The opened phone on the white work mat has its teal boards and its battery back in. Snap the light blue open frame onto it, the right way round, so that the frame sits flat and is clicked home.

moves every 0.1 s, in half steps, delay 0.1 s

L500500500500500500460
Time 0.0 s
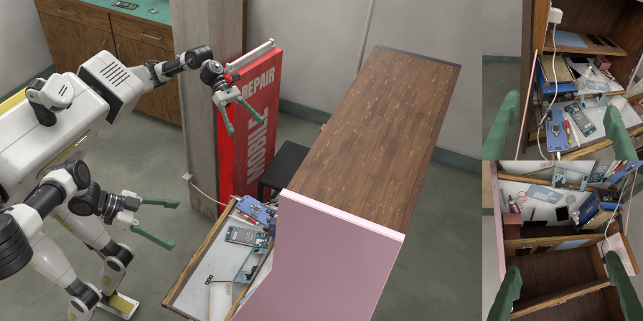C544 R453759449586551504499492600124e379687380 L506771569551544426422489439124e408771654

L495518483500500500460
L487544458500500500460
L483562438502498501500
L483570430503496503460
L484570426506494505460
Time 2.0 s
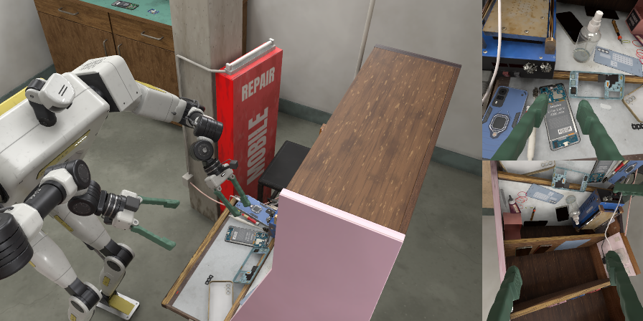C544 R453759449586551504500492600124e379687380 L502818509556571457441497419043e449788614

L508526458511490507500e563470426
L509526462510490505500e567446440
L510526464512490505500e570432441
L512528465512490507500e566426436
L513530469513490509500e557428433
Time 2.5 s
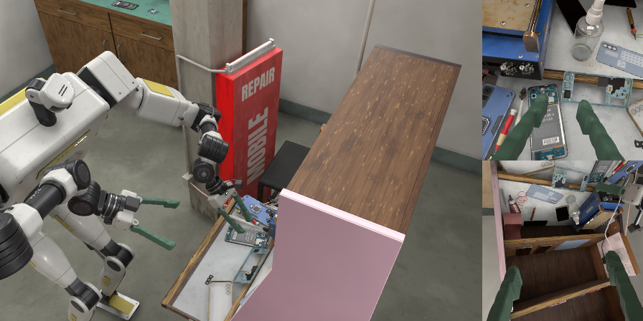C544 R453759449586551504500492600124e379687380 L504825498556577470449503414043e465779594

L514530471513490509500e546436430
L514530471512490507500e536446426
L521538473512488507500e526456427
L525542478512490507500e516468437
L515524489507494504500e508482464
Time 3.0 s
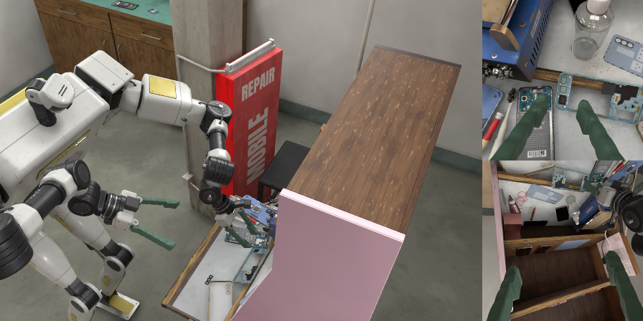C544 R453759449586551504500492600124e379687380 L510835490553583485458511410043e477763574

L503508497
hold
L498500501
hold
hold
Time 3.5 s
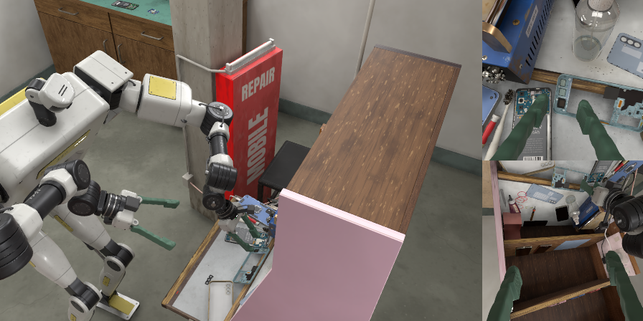C544 R453759449586551504499492600124e379687380 L511837489552584488459512409043e478761569

L512518498498500501500e500498508
L524536495e500502513
L526538496498500499500
L520532496
L516524497
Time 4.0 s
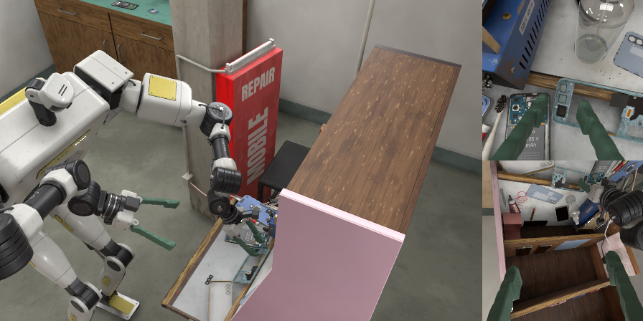C544 R453759449586551504499492600124e379687380 L515844489553584487460511409043e477762570

L512518498
L506512498
hold
hold
hold
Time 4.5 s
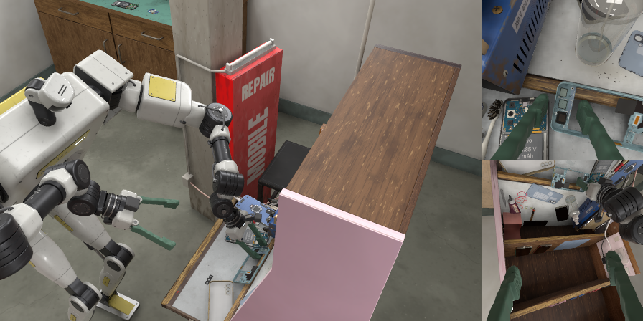C544 R453759449586551504499492600124e379687380 L517847488553584487459511409043e477764571

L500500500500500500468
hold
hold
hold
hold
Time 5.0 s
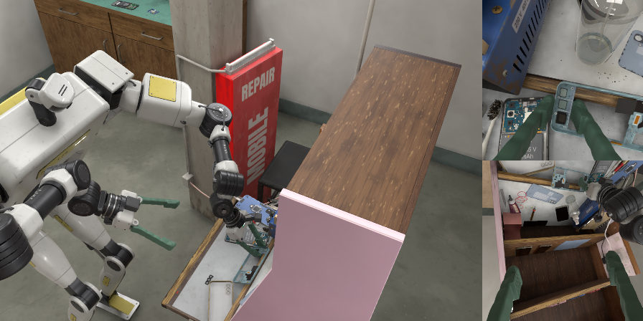C544 R453759449586551504499492600124e379687380 L517847488553584486459511409025e477764571

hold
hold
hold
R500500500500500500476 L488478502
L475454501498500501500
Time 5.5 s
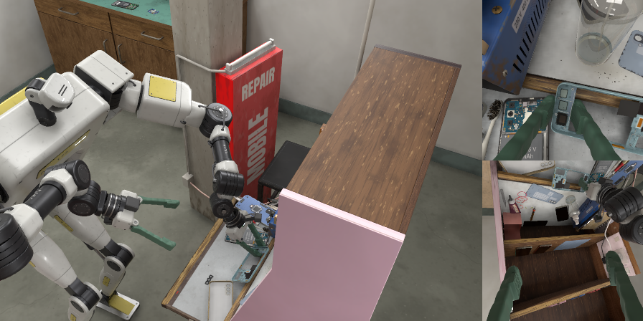C544 R453759449586551504499492600124e379687380 L517847488553584487459511409023e477764571

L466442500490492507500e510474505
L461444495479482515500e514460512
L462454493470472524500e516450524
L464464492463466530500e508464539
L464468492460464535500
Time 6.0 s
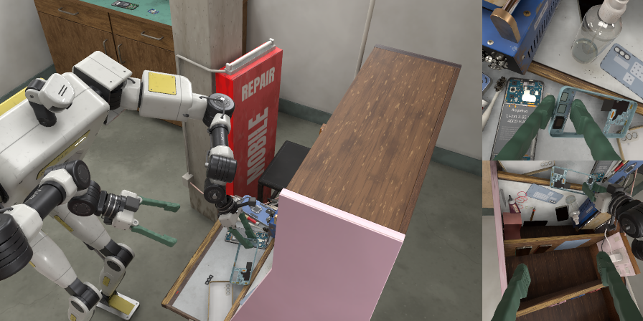C544 R453759449586551504499492600100e379688380 L508833487545586478474489404024e479755575

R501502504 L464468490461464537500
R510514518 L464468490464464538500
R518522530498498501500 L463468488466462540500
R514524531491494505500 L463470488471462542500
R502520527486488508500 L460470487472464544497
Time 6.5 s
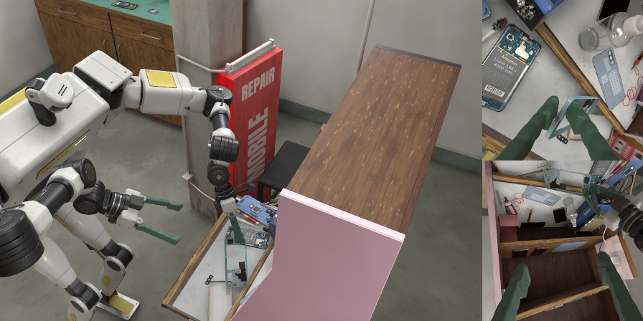C544 R455762453586551505498494600100e383689384 L497824485525588461518456412012e478755587

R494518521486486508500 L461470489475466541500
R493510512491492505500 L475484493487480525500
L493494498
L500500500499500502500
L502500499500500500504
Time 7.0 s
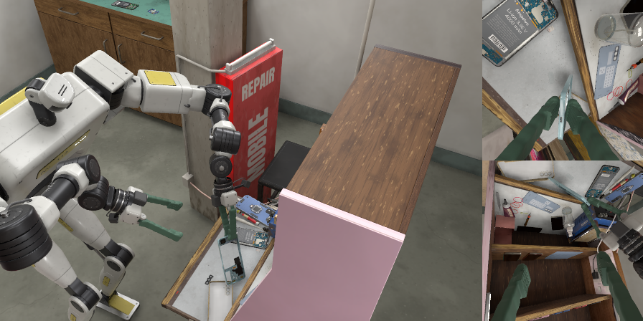C544 R454765457583556506491502600100e386689387 L491819483513587452545452425010e477756592

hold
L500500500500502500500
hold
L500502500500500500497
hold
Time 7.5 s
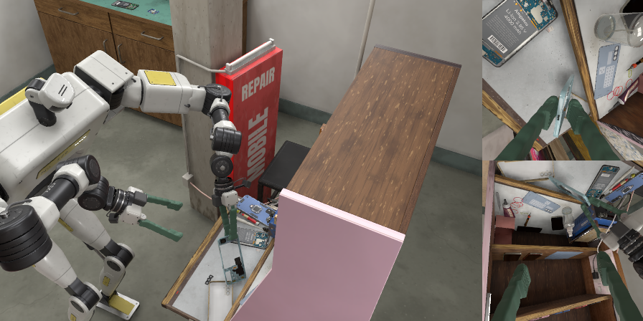C544 R454765457583556506491502600100e386689387 L491819483513587452545452425014e476756592

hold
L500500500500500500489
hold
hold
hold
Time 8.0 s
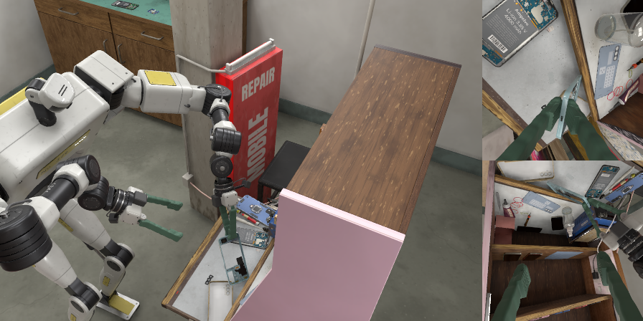C544 R454765457583556506491502600100e386689387 L491820483513587452545452425002e476756592

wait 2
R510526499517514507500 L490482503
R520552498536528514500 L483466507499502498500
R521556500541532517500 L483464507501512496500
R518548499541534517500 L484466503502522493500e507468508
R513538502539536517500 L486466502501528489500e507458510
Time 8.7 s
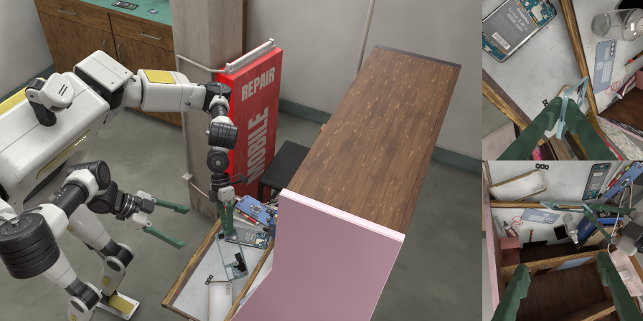C544 R458774457579562505508481598100e389696386 L488814484513587451541451423001e477754593

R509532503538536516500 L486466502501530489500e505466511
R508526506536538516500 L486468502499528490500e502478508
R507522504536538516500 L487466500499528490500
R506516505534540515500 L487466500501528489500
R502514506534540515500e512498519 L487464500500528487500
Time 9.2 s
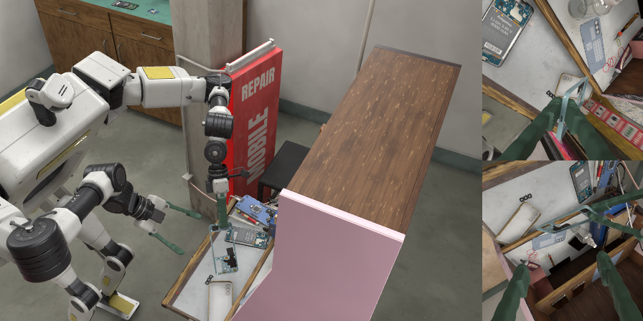C544 R461782458570572503545453576100e393702388 L485805484508586449515448416001e478746595

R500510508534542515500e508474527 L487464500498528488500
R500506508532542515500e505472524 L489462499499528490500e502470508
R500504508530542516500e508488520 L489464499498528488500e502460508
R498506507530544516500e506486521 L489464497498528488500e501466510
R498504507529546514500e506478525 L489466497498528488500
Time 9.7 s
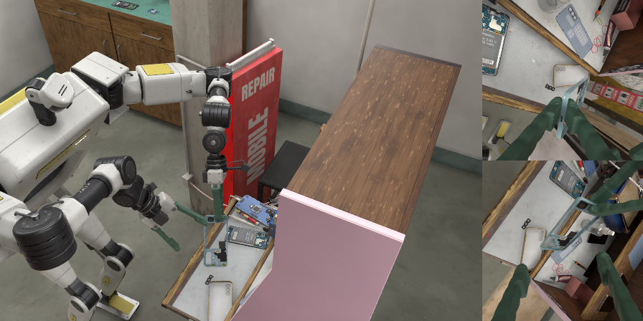C544 R461785460559580501575444535100e395699394 L481795484505585447486448416001e479738597

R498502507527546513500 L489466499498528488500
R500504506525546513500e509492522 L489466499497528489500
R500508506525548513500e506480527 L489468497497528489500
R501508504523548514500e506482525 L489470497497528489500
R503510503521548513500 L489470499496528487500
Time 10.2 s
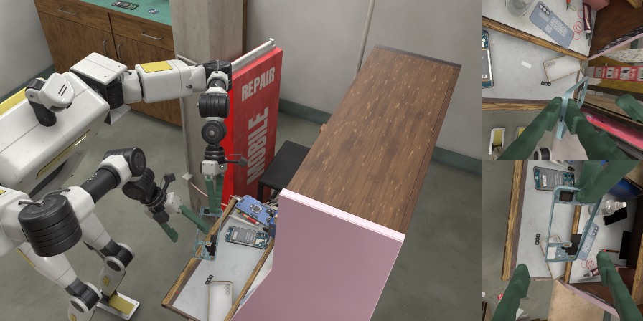C544 R461786461548588498586452484100e397694400 L478786483500583444458449425001e479733598

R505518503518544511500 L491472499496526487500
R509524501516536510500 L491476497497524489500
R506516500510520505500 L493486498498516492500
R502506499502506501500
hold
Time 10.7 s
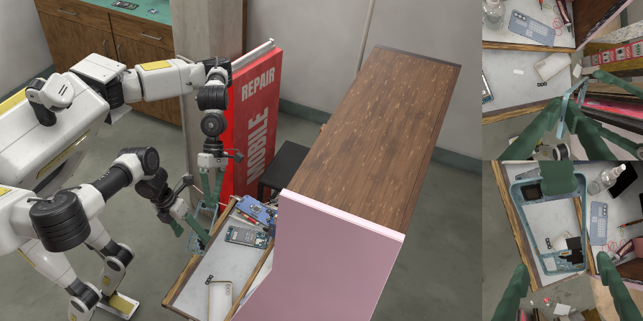C544 R462791462539592497578466448100e400698404 L476779483496582442437453438001e479730598

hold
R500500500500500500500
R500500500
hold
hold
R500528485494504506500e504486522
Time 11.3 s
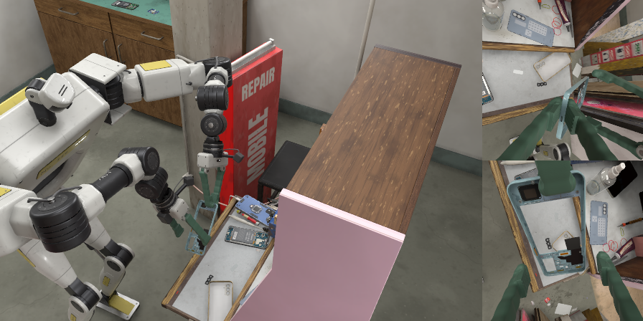C544 R462791462539592496578465447100e400698404 L476779483496582442437453438001e479730599

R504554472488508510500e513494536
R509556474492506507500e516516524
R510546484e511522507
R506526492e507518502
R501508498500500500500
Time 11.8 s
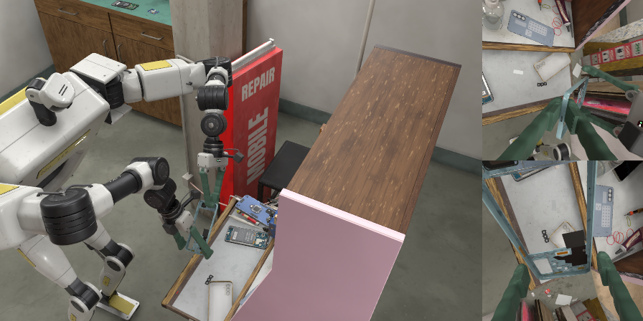C544 R464802457533594490577467446100e403699409 L476779483496582442437453438001e479730599

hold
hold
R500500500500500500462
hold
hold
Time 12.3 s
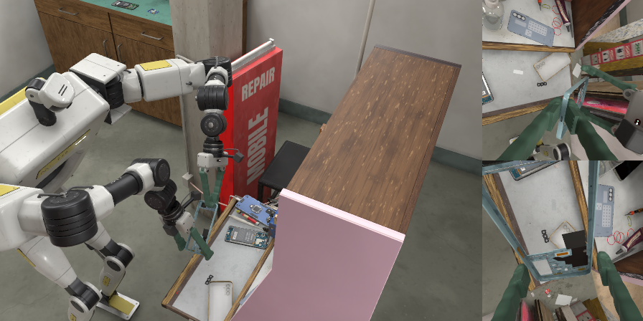C544 R464803457533594490578467446099e403700409 L476779483496582442437453438001e479730599

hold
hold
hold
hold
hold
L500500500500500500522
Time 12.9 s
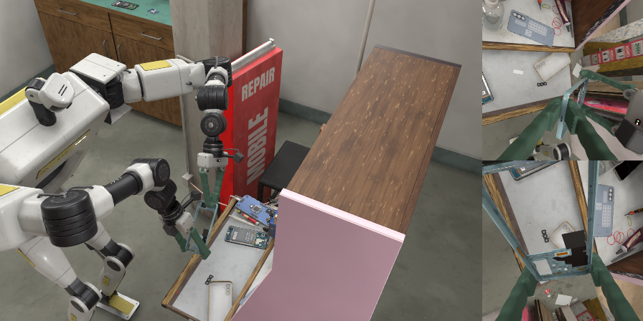C544 R464803457533594490577467446075e403700409 L476779483496582442437453438001e479730599

hold
hold
hold
hold
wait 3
L502482512502500499540
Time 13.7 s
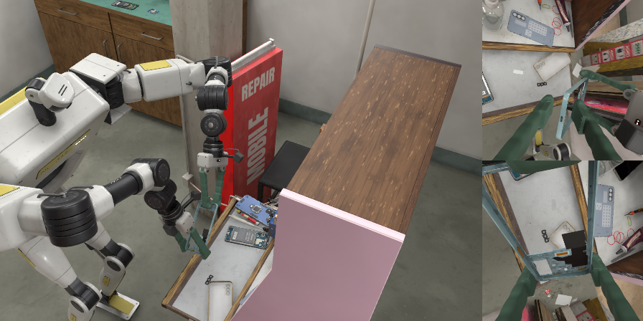C544 R464803457533594490577467446075e403700409 L476779483496582442437453438028e479730599

L501464525502500499540e491468526
L502448535500500500540e484454538
R501500502501500498500 L504448541499500504540e484464538
R509502508507500488500 L515472535496494520540
R516510512510500478500 L523508528492488536529
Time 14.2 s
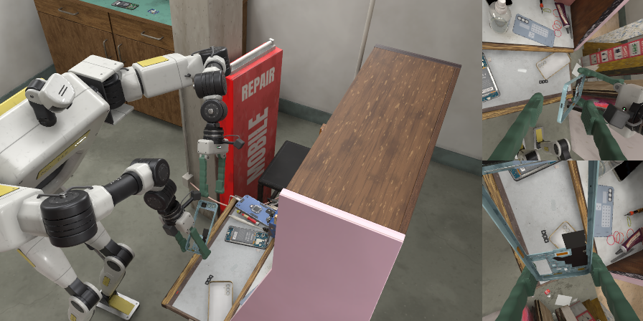C544 R464802457535593491577466446075e403701407 L476768491494581442439451438072e475723607

R519510513513500473500 L527526519493486544500
R519508515515500473500 L522528512494488548500
R517506516515500473500 L516528504496488547500
R519506513512500471500 L511528497497488547500
R519508513512500471500e494530475 L508530493499490546500
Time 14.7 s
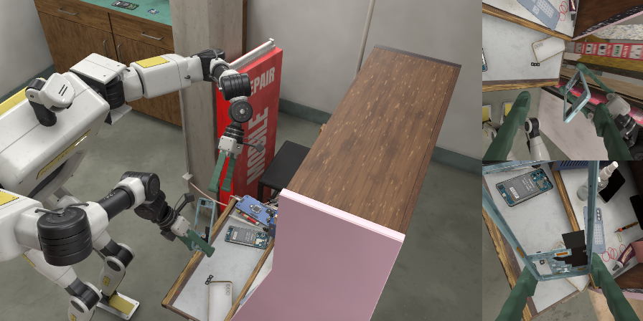C544 R469805461555584500568456441075e401707400 L482774495472571436469430436094e474731611

R519508515512502471500 L507530489501490546500
R517508514512502471500 L502530485504492547500
R517504514512502471500 L497526482504494547500
R517506514512502469500 L494524481506494548500
R517506516510502470500 L492520481508496546500
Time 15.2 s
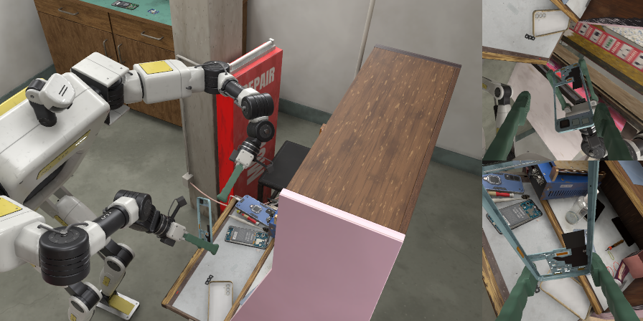C544 R474807465577564507552445434075e400720393 L483782491446553434511427433094e478741600

R516506512508502472500e498530492 L488516483509498543500e512510450
R514504510509502474500e504512505 L489510485510500539500e511496453
R511502507507502481500e505502511 L490506488506500527500e511498467
R505502503503500491500 L494504495504500513500e502500487
hold
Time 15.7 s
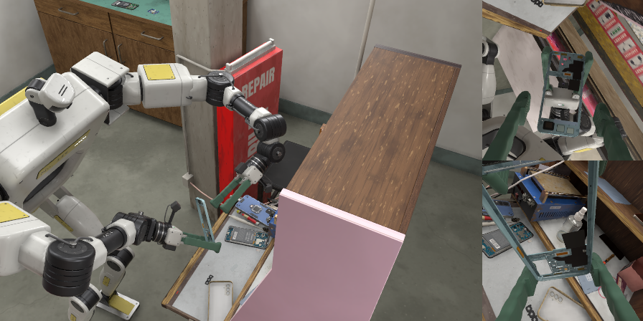C544 R478808468588546509538441429075e401725393 L480786487432537436535440428094e480742590

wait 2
R500500500
hold
L500500500
hold
L491506492498498501500
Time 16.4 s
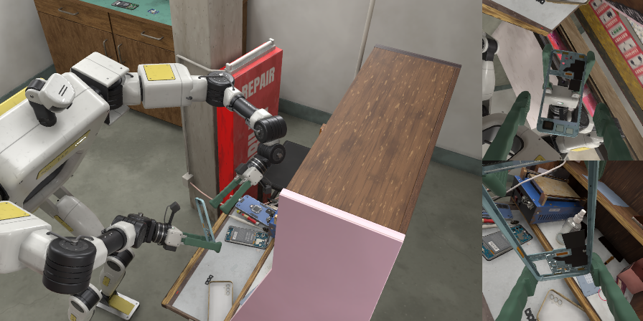C544 R478808468589545509538440429075e401724394 L480786487432536437535441428094e480742590

L477514478498496501500
L470518469497496503500
L472516471
L476514476498498501500
L479510479
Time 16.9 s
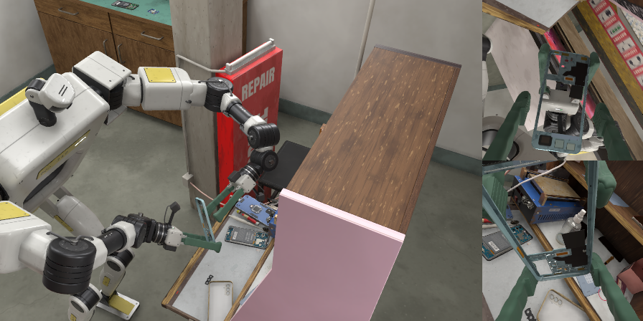C544 R478808468589545509538440429075e401724394 L474789481433534435538440430094e479749591

L485508486500498500500
hold
hold
hold
hold
hold
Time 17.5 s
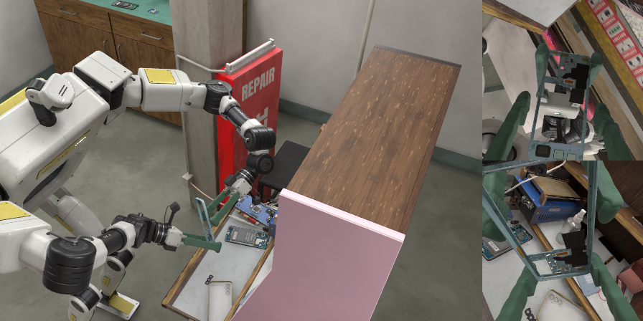C544 R478808468589545509538440429075e401724394 L472791479433534434539440430094e478752591

L500500500500500500467
hold
hold
hold
hold
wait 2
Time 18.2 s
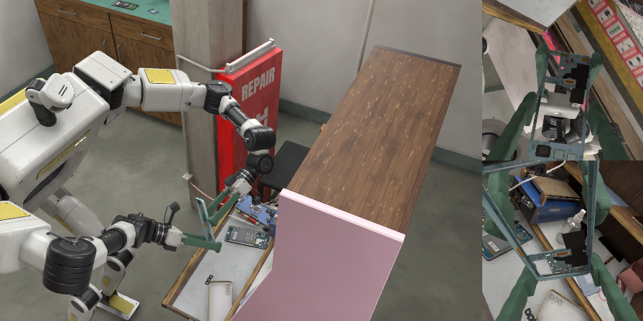C544 R478808468589545509538440429075e401724394 L472791479433534434539440430075e478752591

hold
R500500500500500500523
hold
hold
hold
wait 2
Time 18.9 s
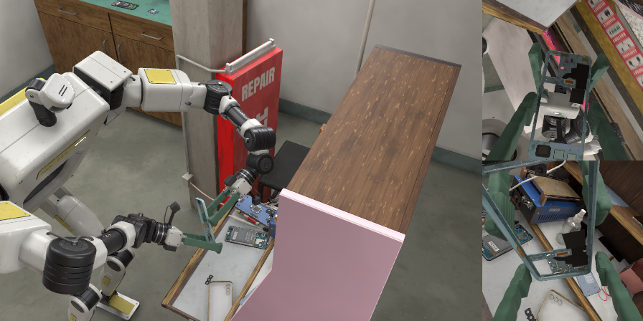C544 R478808468589545509538440429098e401724394 L472791479433534434539440430075e478752591

hold
hold
R474482497 L509504501
R450464494 L520512504501500498500
R448462493e479496467 L524520509503498489500
R457470496e484504474 L521528514506496477500
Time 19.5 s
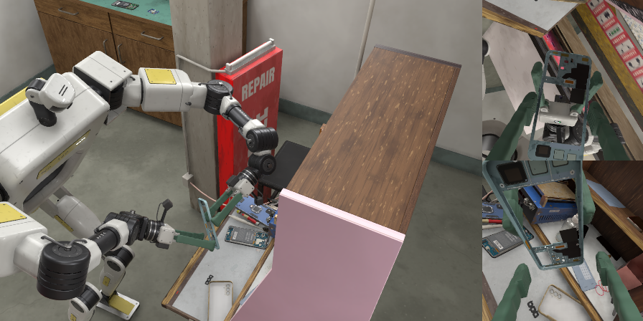C544 R470802467589545510538441429098e397723389 L475793480435537434537439430075e478750591

R477482499e489508485 L520530519508494470500
R494494500e497504497 L517530522508494466500
R500500500 L515532523510494465500
L516532524512494465500
L514534527512496465500
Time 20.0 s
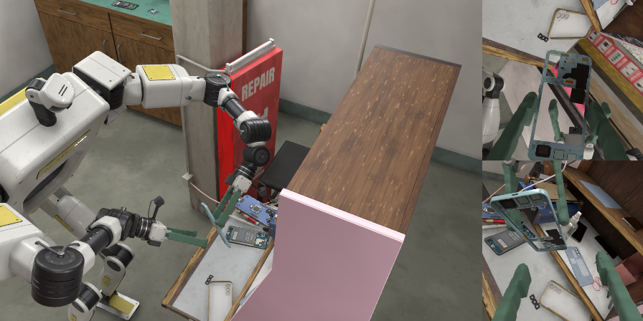C544 R467800467589545510538440429098e396724387 L479801485451558435523436427075e477748598

L515538529512498465500
L517540528514498464500
L517542528514498464500
L518542530515498466500
L516542531515500466500
